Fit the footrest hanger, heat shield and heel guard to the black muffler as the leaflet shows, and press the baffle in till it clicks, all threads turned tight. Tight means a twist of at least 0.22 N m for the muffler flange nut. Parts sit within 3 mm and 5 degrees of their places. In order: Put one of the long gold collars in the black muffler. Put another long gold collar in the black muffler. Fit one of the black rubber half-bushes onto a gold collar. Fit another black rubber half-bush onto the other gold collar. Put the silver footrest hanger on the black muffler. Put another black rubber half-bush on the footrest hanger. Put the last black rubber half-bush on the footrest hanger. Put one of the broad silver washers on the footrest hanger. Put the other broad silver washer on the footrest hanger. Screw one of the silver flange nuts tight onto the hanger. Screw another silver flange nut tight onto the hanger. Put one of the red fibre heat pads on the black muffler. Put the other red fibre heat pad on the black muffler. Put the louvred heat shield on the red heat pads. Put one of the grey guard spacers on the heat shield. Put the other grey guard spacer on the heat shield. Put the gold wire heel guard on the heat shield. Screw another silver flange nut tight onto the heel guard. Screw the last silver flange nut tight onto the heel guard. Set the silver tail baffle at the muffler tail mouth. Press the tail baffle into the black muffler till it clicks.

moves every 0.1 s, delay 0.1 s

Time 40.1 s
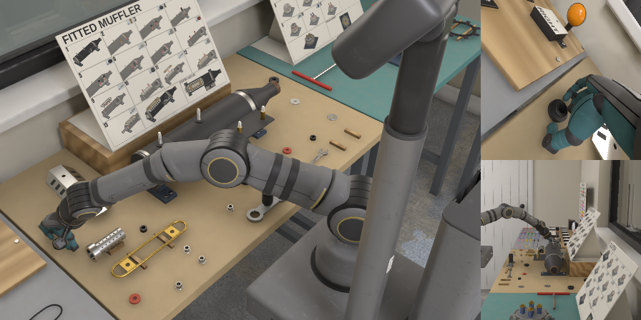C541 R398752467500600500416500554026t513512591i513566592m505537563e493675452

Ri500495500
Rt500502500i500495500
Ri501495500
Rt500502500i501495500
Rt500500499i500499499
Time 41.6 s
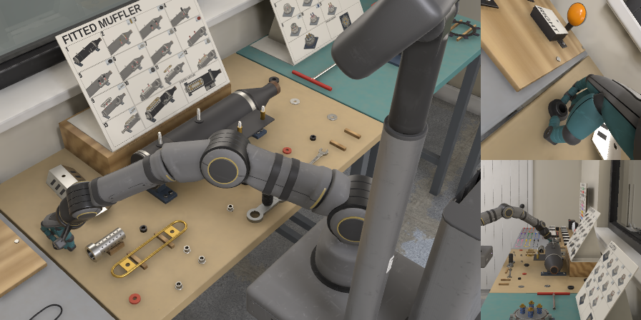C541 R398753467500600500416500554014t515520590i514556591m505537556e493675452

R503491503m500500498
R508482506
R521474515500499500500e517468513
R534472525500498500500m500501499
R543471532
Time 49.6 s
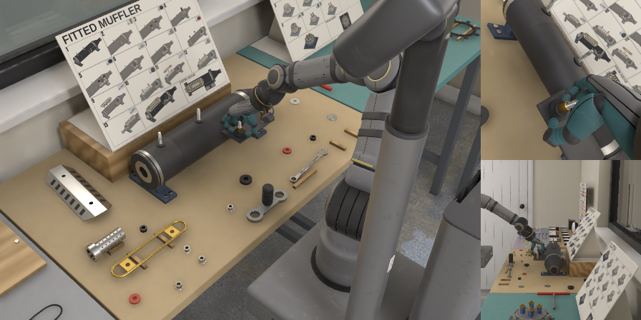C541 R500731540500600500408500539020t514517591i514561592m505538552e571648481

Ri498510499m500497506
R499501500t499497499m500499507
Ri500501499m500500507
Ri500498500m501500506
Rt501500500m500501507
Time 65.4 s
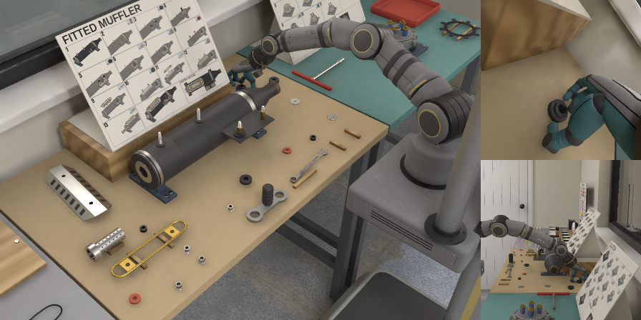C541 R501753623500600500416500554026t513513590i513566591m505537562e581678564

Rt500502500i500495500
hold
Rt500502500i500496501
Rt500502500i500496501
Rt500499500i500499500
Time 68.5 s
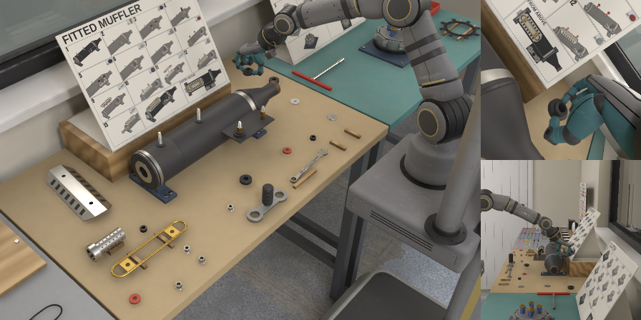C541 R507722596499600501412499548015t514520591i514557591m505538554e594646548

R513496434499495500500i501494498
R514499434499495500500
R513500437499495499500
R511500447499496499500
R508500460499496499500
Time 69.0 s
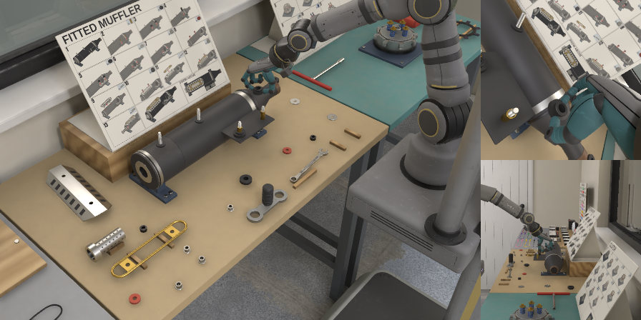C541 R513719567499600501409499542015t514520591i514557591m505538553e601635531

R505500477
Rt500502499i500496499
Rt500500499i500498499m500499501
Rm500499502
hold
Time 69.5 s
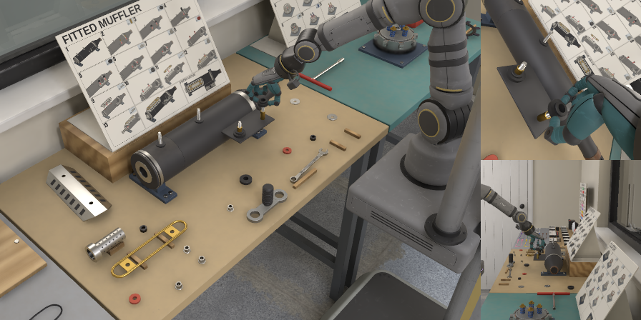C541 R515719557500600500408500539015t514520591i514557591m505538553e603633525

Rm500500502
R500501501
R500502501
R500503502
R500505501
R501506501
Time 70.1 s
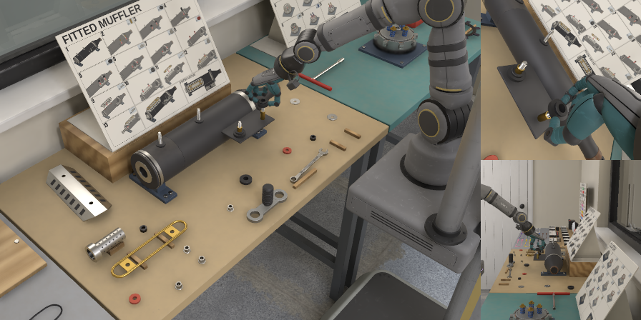C541 R515720557500600500408500538016t514519590i514557591m505537555e603633525

R501507501
R500506501
R500506501
R500506501
R500507501
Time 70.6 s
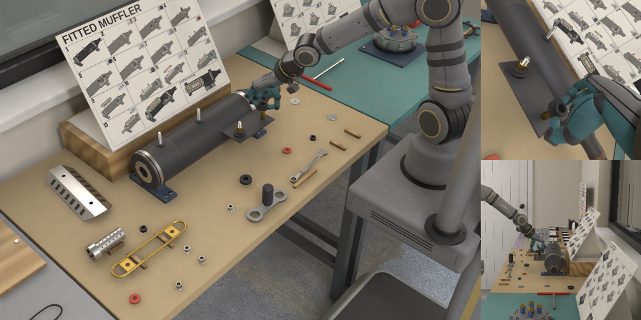C541 R515723557500600500408500538016t514519590i514557591m505537555e602634526

R500507500
R500507500
R500506501
R500506501
R501507501
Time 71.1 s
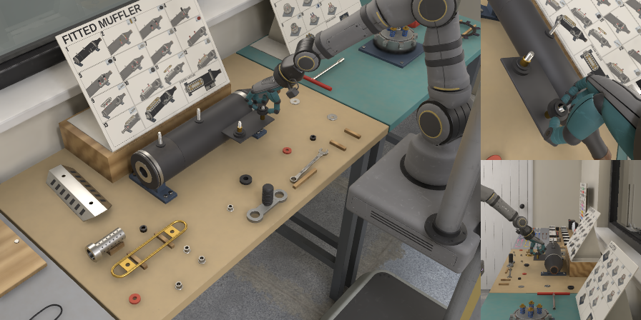C541 R515726557500600500408500538017t514519591i514558591m505537555e600634527

R501507500
R500507500
R500506500
R500506501
R500507500
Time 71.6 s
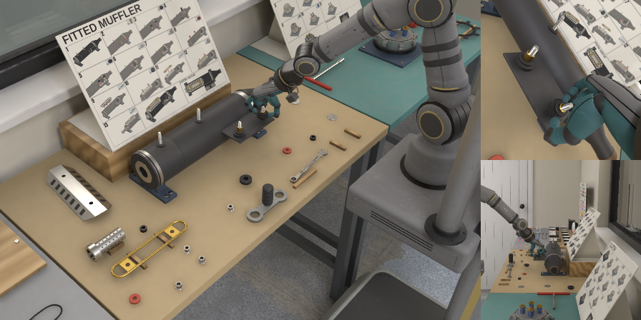C541 R515729557500600500408500538017t514519591i514558591m505537555e599635528

R500507500m500500501
R501505500
Ri501495499
Rt500502499m500500501
Rt500503499i501494498m500500499
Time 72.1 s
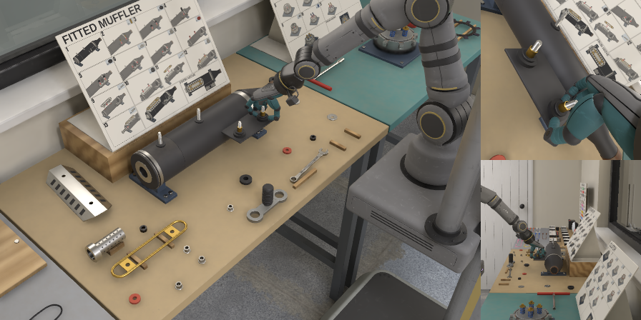C541 R515731557500600500408500539017t514519591i514558591m505537555e597635528

R500501500t500504499
Ri501493498
Rt500502499i500497499
Rt500499500i500500501m500500501
Ri500501500
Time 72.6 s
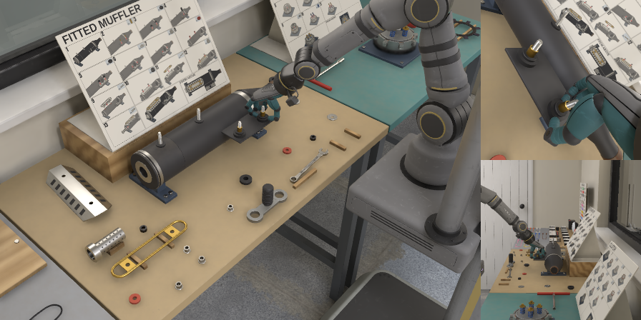C541 R515732557500600500408500539017t514519591i514558591m505538554e597635529

Rt500498500i500502500
Rt500497500i500503500
Rt500496500i500504500
Rt499492500i499509500m500499503
Rt498492500i498510500m500499505
Ri498509500m500501505
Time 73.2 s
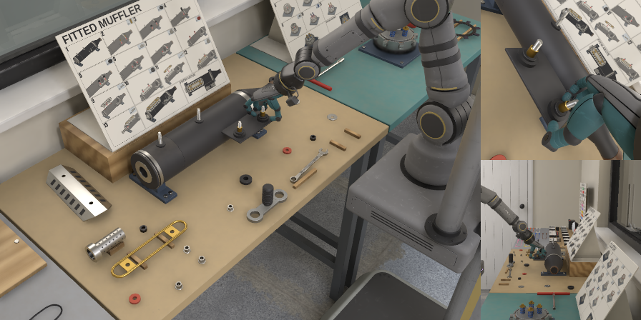C541 R515732557500600500408500539027t513512591i514565591m505537556e597635529

Rt499496499i499504500m500501506
Rt500498500m500500505
Rt501503500i501496500m500499502
Rt501506499i501493499m500499498
R500500501t501508499i501492499
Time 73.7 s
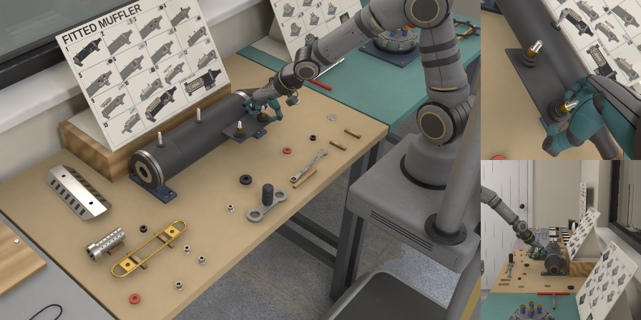C541 R515731557500600500408501539031t512510591i513569591m505537562e597635528

R500490501t501507499i501493499m500500497
R500472501t501503500i500496500m500500497
R501462491500502501500t500497500i499503501m500500502
R501463476500504500500t500496501m500500504
R501478459500507500500m500500503
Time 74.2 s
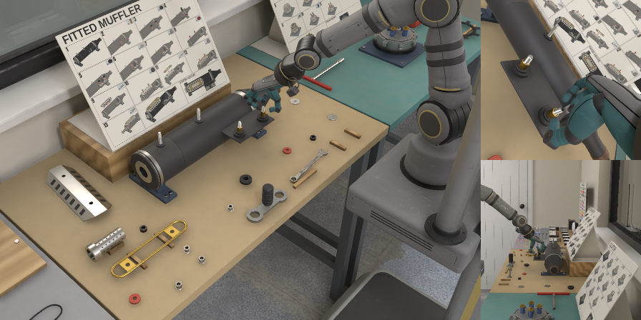C541 R515722555500600500408500540022t513515590i514563591m505536560e601634526

R501494447500509500500
R501507440500510500500
R501512437500510500500
R501514437500511500500
R502515437499511500500
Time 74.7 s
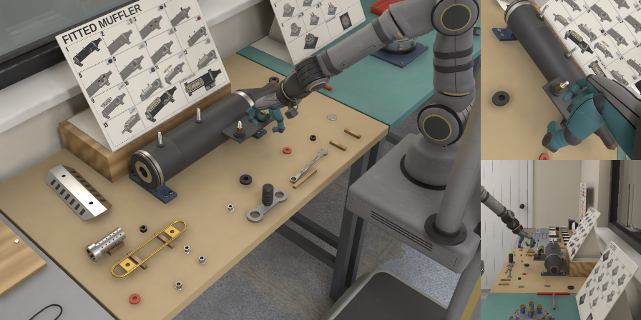C541 R515722530500600500415500552026t513513591i513566591m505537562e605631515

R502515437499511500500
R502515437499511500500e473507502
R501513444500510500500
R501511454500508500500
R501507469500505500500
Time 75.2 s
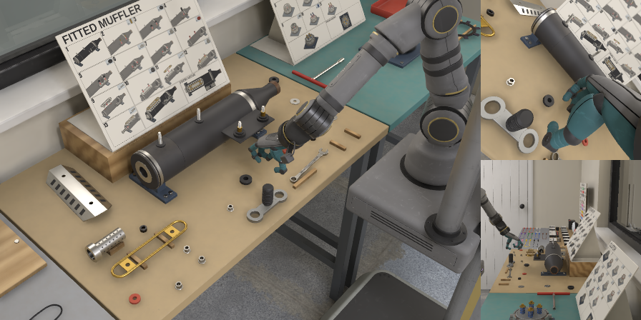C541 R516728502500600500424500565026t513513591i513566591m505537562e595634514

R501503484
hold
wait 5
R500499502
hold
hold
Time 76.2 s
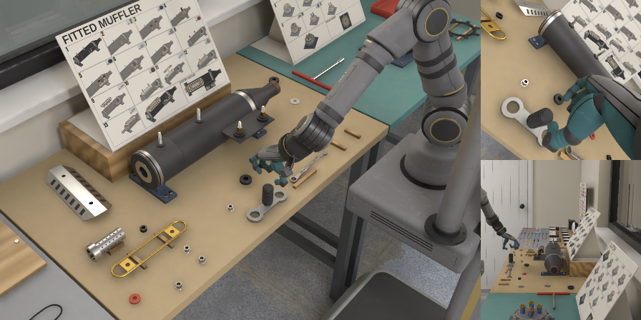C541 R516730496500600500426500568026t513513591i513566591m505537562e590636514

R500501501
R500508501
R501515501
R501519501
R501518501
R500516501
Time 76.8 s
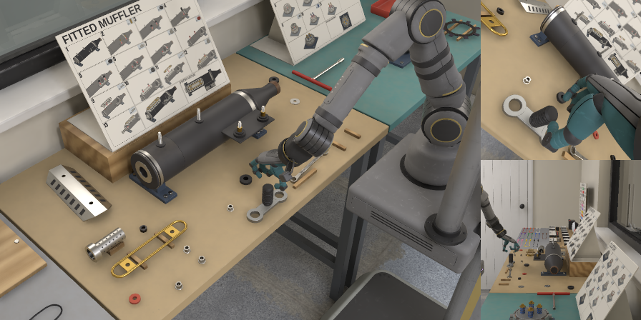C541 R516734496500600500426500568026t513513591i513566591m505537562e587637514

R501515501
hold
R501505501
hold
Rt500503500i500497501m500500501
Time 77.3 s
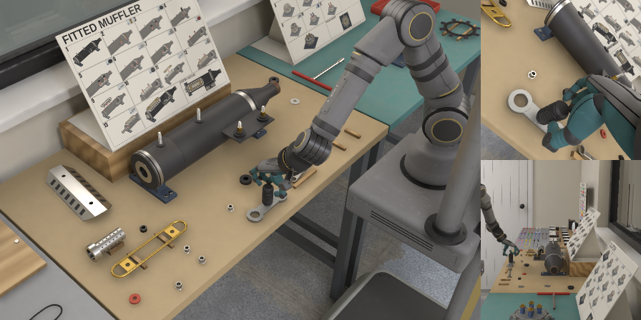C541 R516739496500600500426500568026t513513591i513566591m505537561e584639514

Rt501505500i501495501
Ri501495500
Ri501495500
Ri500495500
Rt500501500i500495500
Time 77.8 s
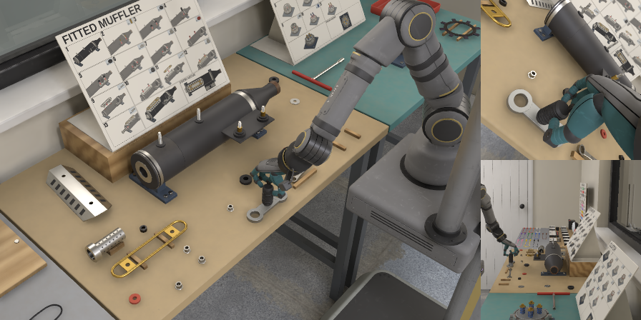C541 R516739496500600500426500568018t514518591i514560592m505537561e583639514

Rt500503500i500495500
Rt501504500i501495500
Rt501504500i501495500
Rt500500499i500498499
Rt500504498i501495497m500500499
Rt500508497i501492495m500500497
Rt501509497i502491496
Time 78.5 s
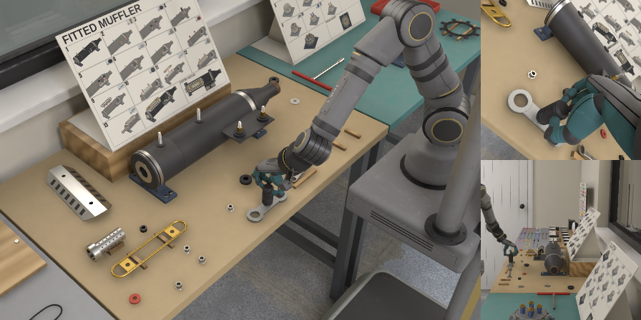C541 R516739496500600500426500568013t514520591i515554592m505537561e583639514

Rt501509497i502490496m500500497
hold
Rm500500497
hold
hold
R499492503m500500498
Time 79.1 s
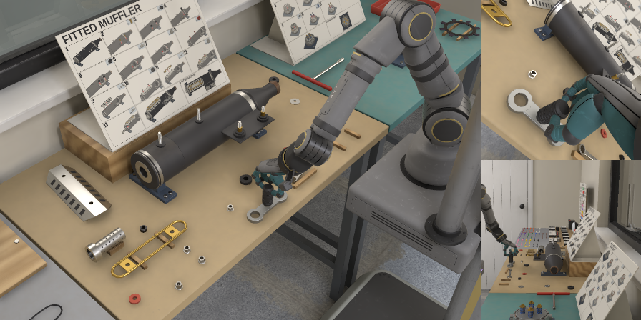C541 R516740496500600500426500568011t514522591i515554592m505537555e583639514

R498483507
R497475518
R495471530m500501499
R494470538
R493470542500501501500
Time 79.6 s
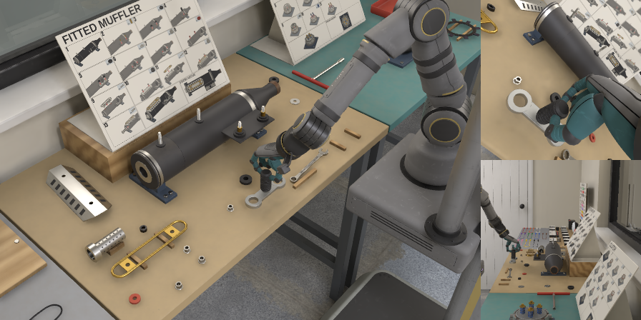C541 R515731503500600500426500568011t515522591i515554592m505537553e590636515

R493471542
R493471543
R493471543500500500500
R493471543
R493472543
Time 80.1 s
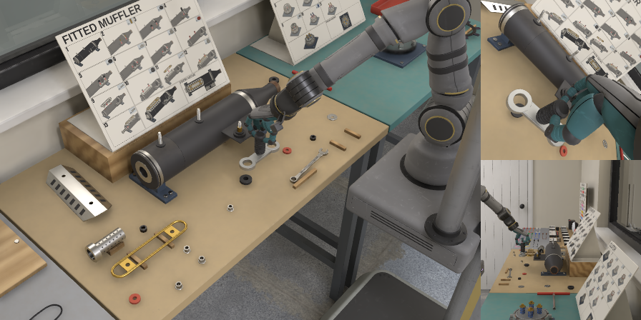C541 R512718522500600500427500568012t515522591i515554592m505538553e600632515

R493473544
R493476545
R493479545
R493485541
R495490533
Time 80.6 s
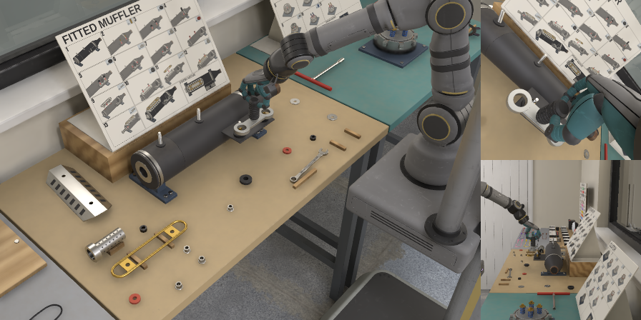C541 R508707542500600500427500568012t515522591i515554592m505538553e602632517

R497495521
hold
hold
hold
hold
hold
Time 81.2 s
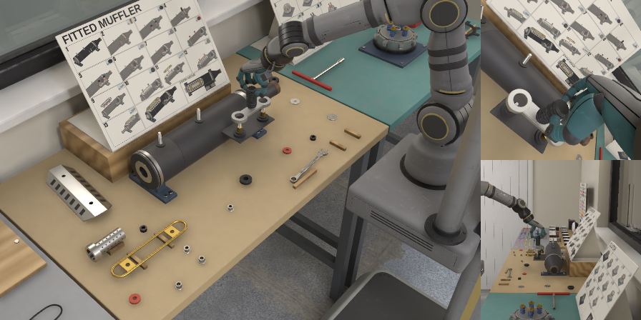C541 R507706549500600500427500568012t515522591i515554592m505538553e601632519

hold
R500500500
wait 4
R501500501
R501501502
R501503502501500500500
R501505501
R501506501
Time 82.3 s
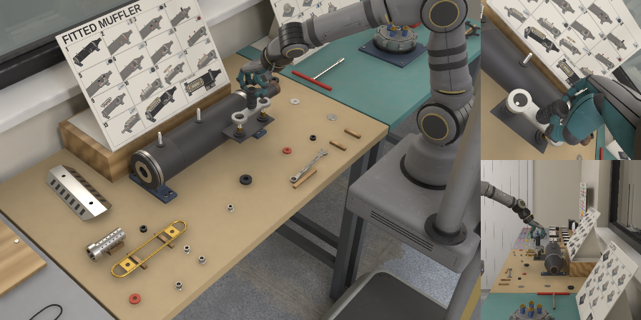C541 R507706549500600500427500568012t515522591i515554592m505538553e601632519

R501507501
R500507501
R500506500
R500506500
R501506501
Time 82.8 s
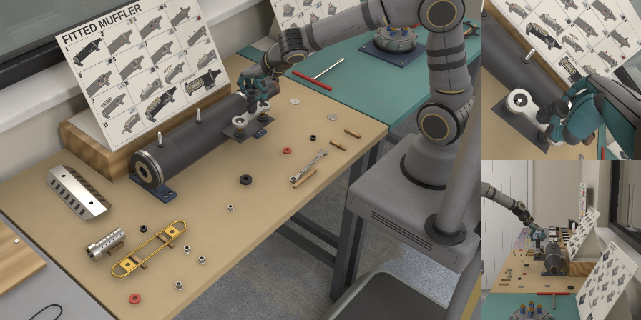C541 R508710549500600501427499568012t515522591i515554592m505538553e600633520

R501506501
R500506501
R500506500
R500506501
R500506501
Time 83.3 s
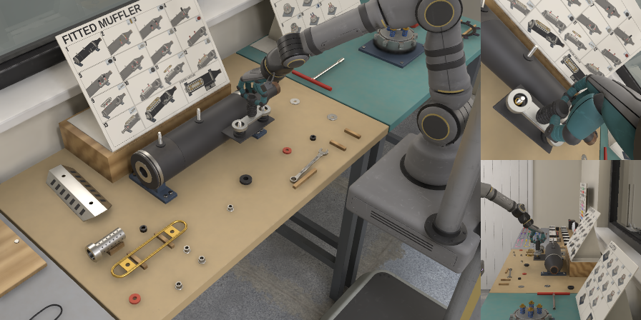C541 R508713549500600501427499568012t515522591i515554592m505538553e599633521

R500506501
R501506501
R501506501
R501505501
R500503500
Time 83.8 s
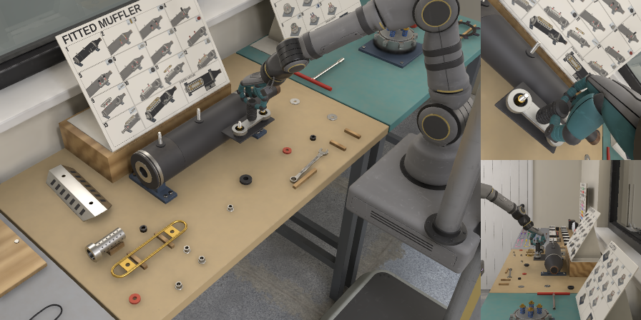C541 R508716549500600501427499568012t515522591i515554592m505538553e598634521

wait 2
Rt500506498i501492497
Rt500502499i500498499
Rt500499500i500501500
R500500501t500498500i500501500
Rt500497500i500501500
Rt500497500i500502500
Rt499494500i499507499m500499502
Rt499492500i499510499m500499505
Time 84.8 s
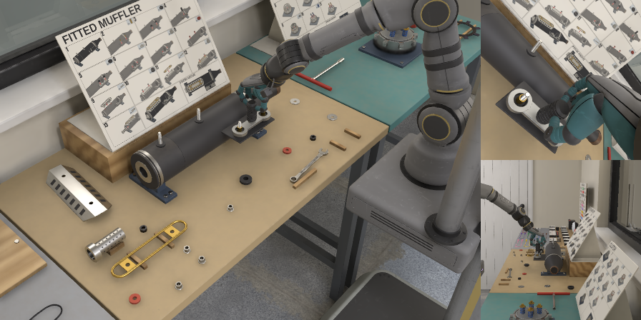C541 R508716549500600501427499568016t514519591i515557592m505538553e598634522

Rt499495500i499507500
Ri499503500m500500505
Rm500500505
hold
hold
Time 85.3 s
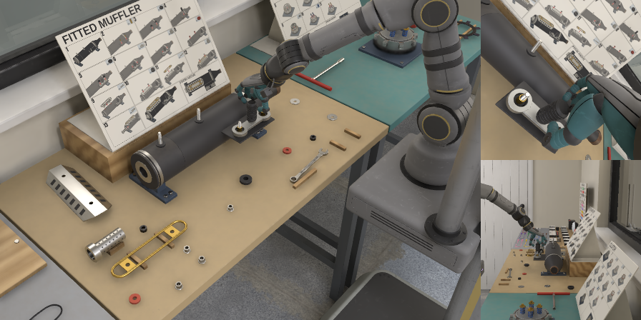C541 R508716549500600501427499568026t513513591i513565592m505537560e598634522

Rm500500502
R500497500m500500502
R500485499
R499475493t500498500i500502500
R497481477
R495498461499500500500
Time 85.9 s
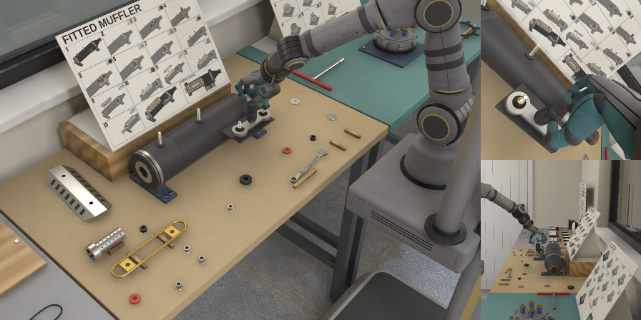C541 R507712548500600501427499568026t513512591i513566592m505536563e599633520

R494520455
R495536460
R496546466
R496551470e469513508
R497551472
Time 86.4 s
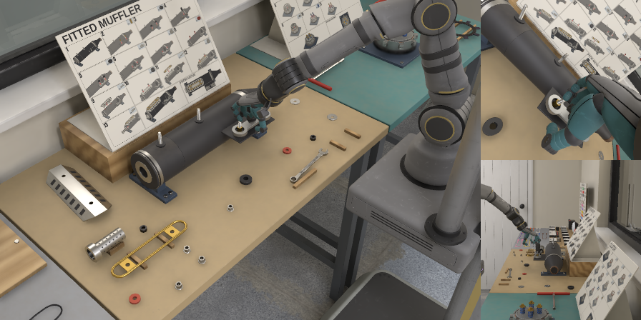C541 R505721530500600501427500568029t513511591i513567592m505536563e594635519

R497549474
R498540479
R498530484
R499517491
hold
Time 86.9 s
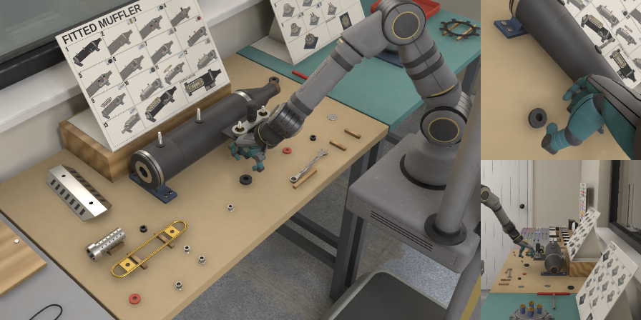C541 R503741519500600501427500568029t513511591i513567592m505536563e580641521

R501501500499500500500
hold
hold
R500509502
R500519502
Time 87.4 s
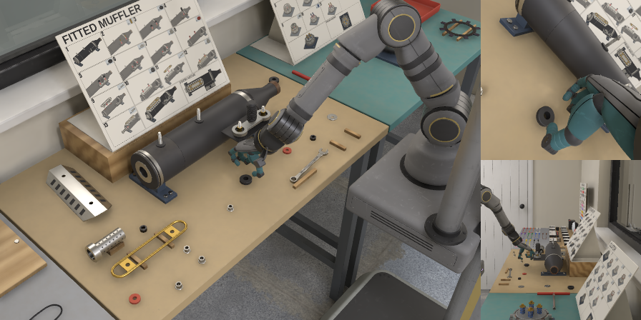C541 R503743518500600500427500568029t513511591i513567592m505536563e579642521

R500524501
R501522500
R501514501
hold
hold
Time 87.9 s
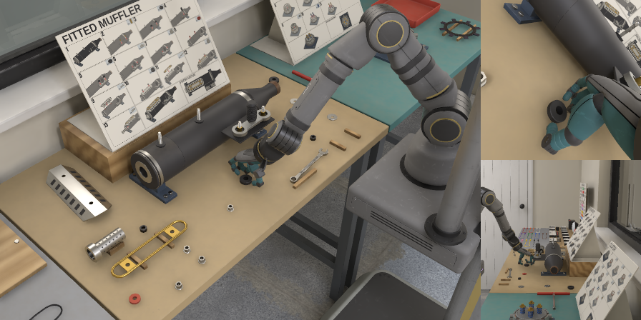C541 R503751518500600500427500568029t513511591i513567592m505536563e574646521

Rt500503500i500497500
Rt500506500i500495500
hold
Ri501495500
Ri501495500
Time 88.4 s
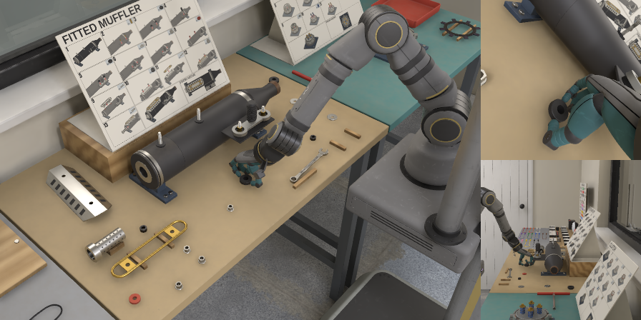C541 R503752518500600500427500568021t513516591i513563592m505536563e574646521

Ri501495500
Rt500496500i500495500
Rt500499499i500499499m500500499
Rt500503499i500498499m500500498
Rt500503499i500500499m500500497
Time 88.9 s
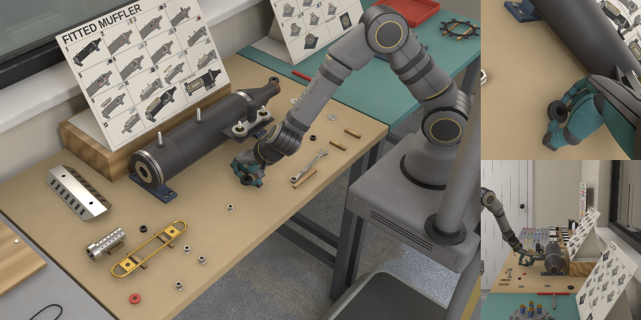C541 R503752518500600500427500568020t513515591i514558591m505537562e574646521

Rt500503499i500497499m500500497
Rt501502500i501496499m500500497
Rm500500497
Rt500502500
Ri500496499m500500498
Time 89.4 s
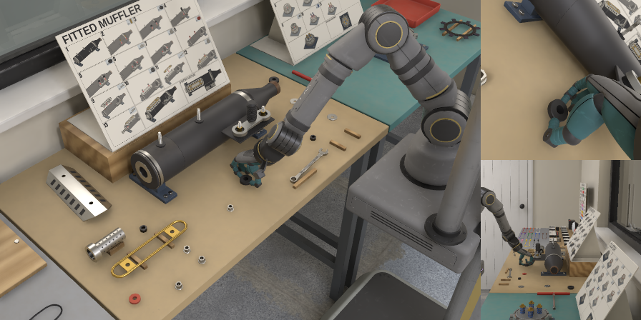C541 R503752518500600500427500568017t514518591i515557591m505537558e574646521

hold
R500498501m500501498
R500490502t500502499
R500478504
R499463511i501496499m500500499
